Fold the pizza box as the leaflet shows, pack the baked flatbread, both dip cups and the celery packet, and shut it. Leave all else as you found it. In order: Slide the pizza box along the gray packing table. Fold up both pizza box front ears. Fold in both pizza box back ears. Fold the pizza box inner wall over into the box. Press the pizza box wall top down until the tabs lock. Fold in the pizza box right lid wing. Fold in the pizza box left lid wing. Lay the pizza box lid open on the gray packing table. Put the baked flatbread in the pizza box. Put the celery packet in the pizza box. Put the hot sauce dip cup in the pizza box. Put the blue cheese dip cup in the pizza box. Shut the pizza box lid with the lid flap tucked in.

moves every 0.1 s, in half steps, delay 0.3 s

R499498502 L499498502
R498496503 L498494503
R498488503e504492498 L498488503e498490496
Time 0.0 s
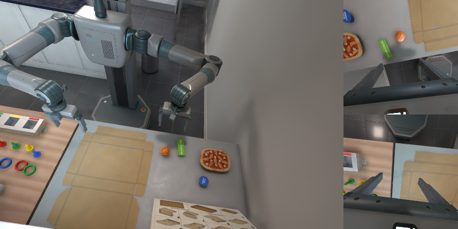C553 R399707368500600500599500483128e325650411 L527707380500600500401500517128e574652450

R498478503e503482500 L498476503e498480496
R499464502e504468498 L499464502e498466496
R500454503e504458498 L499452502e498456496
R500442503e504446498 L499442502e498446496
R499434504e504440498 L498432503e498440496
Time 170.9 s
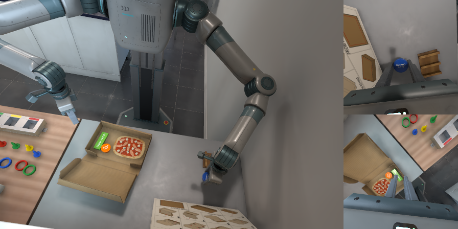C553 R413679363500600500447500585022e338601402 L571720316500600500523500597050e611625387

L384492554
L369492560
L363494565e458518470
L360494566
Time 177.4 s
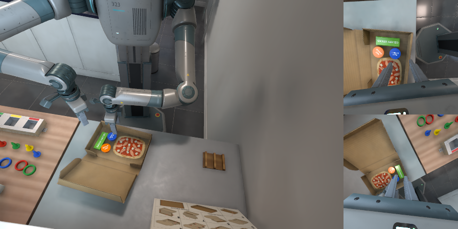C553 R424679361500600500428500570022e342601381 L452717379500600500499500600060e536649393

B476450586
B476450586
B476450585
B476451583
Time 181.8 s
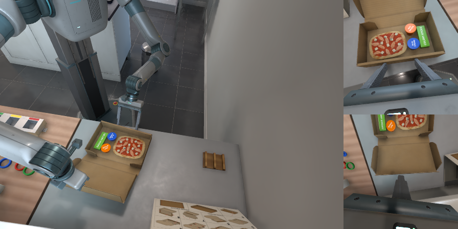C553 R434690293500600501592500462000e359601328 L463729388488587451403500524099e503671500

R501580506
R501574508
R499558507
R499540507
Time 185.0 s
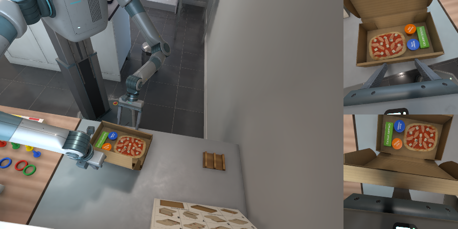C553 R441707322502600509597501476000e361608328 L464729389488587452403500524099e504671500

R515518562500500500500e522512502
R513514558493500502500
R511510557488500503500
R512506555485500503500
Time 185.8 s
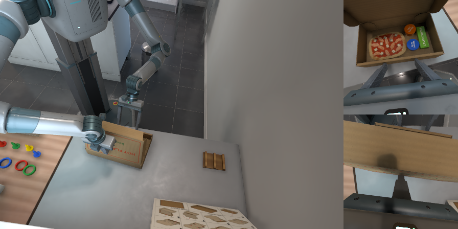C553 R446714342502600507597500476000e367612329 L464729389488587452403500524099e504671500

R505502532
hold
hold
hold
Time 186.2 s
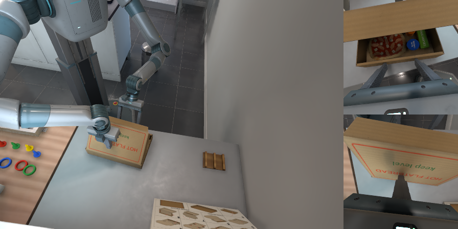C553 R448714349500600500597500476000e372613329 L464729389488587452403500524099e504671500

hold
R500496510
R503496515
R506496525
R507494533
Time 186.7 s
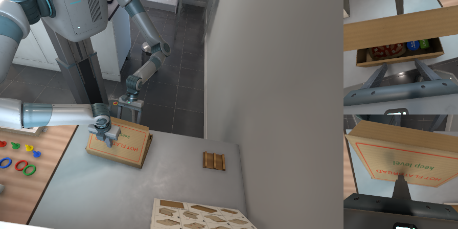C553 R448715351500600500597500476000e373613329 L464729389488587452403500524099e504671500

R508494539
R509494540 L502500501500498500500
R508496535
R506496528 L500498503
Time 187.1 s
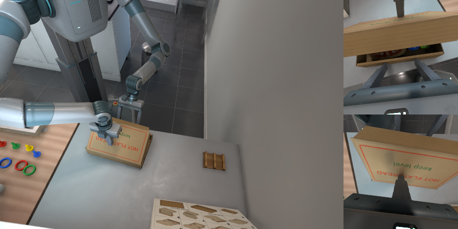C553 R449714354500600500597500476000e374614329 L464729389488587452403500524099e504671500

R504498518 L499490507
R503498512 L501478511
R501500508 L504460518
R501500508 L504444518
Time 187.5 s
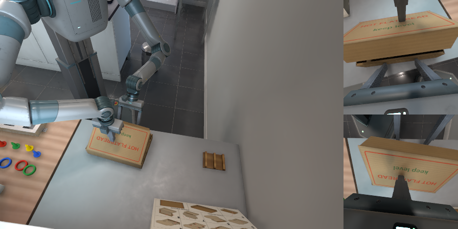C553 R450714359500600500597500476000e377615330 L464729389488587452403500524099e504671500

Re510496500 L501434511
R501500508 L499432502
L498442496
L498456493
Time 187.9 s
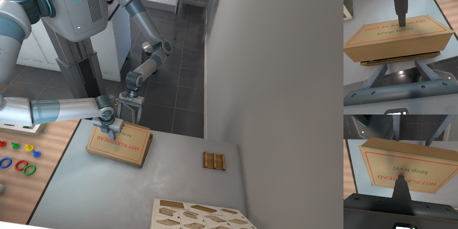C553 R451714360500600500597500476000e377615330 L464723391488587452403500523099e506670501

R499502504 L496478492
R501504506 L494494488
R499506507 L494504482
R499506507 L493512479
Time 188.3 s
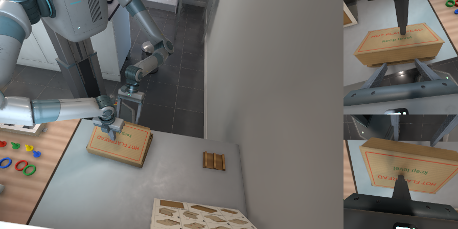C553 R451714361500600500597500476000e378614330 L464714390488587452403500523099e508667499

R499506507 L495514481
R499510507 L495516481
R499510507 L497514485
R501510506 L496516489
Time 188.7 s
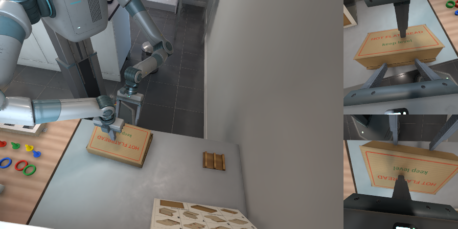C553 R451715361500600500597500476000e379615330 L463715387488587452403500524099e507666496

R499508507 L498516493
R499510507 L497516498
R499510507 L499516502
R499512507 L500516503
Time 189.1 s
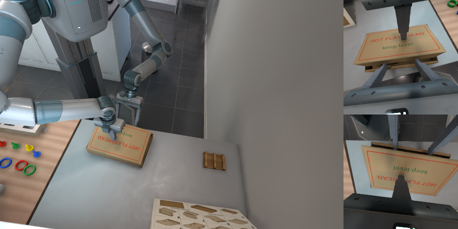C553 R451717362500600500597500476000e379616330 L463718385488587452403500524099e505667494

R499510507 L500516503
R499510507 L500514503
R501510506 L501510506
R499510504 L501508506
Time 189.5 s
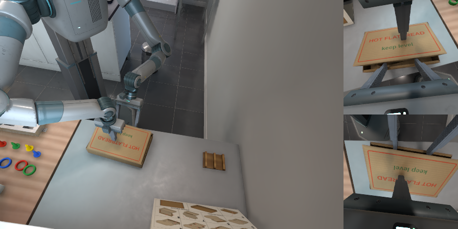C553 R451718362500600500597500476000e380617331 L463721385488587452403500524099e504668495

R499508504 L502506507
R499508504 L501504506
L502502504
hold
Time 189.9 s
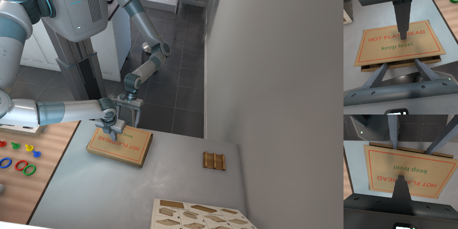C553 R451720363500600500597500476000e380618331 L463723385488587452403500524099e504669496

hold
hold
L500496513
L504494524
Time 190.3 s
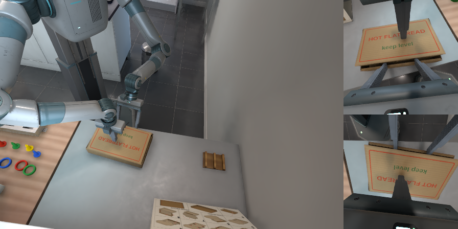C553 R451721363500600500597500476000e380618331 L463724386488587452403500524099e504669496

R499502504 L507494533e516498528
L507496536e515496530
R499504504 L508494539e517496531
R499504504 L509490540
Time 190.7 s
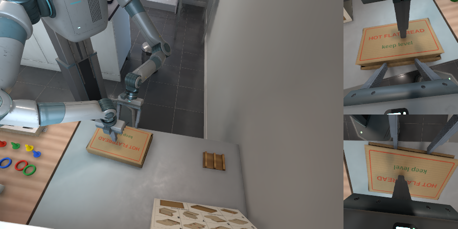C553 R451721363500600500597500476000e380618331 L464723388488587452403500524099e504670498

R499508504 L511484554
R499510504 L515480565
R499512504 L513480564
R499512507 L511484551
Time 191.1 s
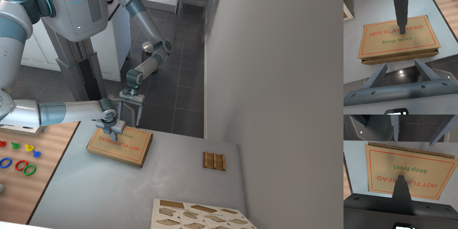C553 R451721363500600500597500476000e380618331 L465722394488587452403500523099e507669503

R499512507 L507490531
R501512506
R499510504
R499506504 L499498502
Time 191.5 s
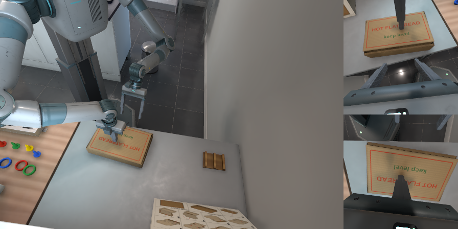C553 R451723363500600500597500476000e381620331 L467720403488587452403500523099e511669512

hold
R499500504
R501492506
R500482510
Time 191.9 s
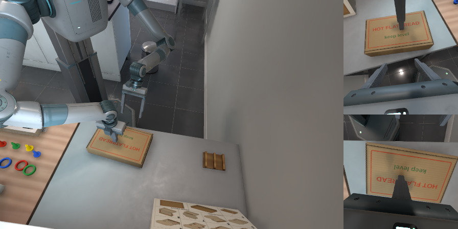C553 R451725364500600500597500476000e381621332 L468719404488587452403500523099e511668513

R504472524
R509468537
R514474560
R517484569
R515496568
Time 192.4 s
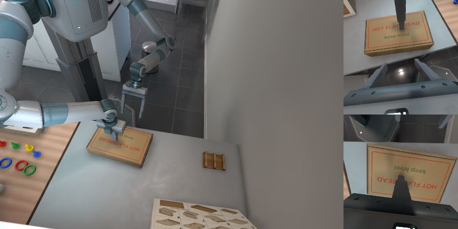C553 R452723365500600500597500476000e382620332 L468719404488587452403500523099e511668513

R511504554
R506512535
R504518518
R501522508
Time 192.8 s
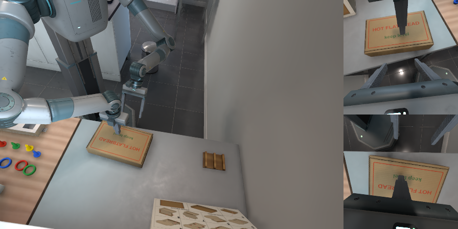C553 R454720375500600500597500476000e387621333 L468719404488587452403500523099e511668513

R499522504
R499518504
hold
R500504503
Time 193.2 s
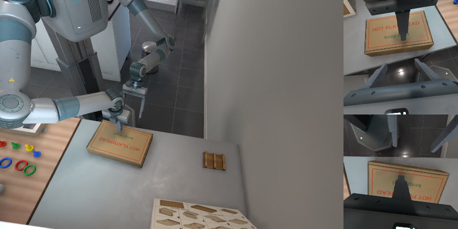C553 R455723379500600500597500476000e390624334 L468719404488587452403500523099e511668513

hold
hold
R499498502
R499484502e505484497
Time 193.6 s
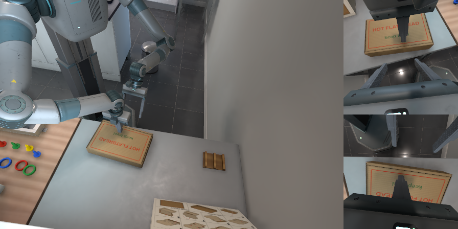C553 R455725379500600500597500476000e390625335 L467719404488587452403500523099e511668513

R499466502500498500511e502478494
R498438499e499462489
R498416496500500500528
R497400490
R495400486500500500512
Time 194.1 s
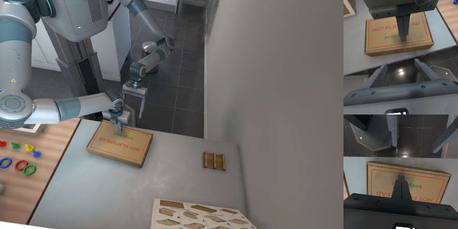C553 R455724379500600500597500476011e390623334 L468719404488587452403500523099e511668513

R494416485
R496436489
R498464493
R498482499
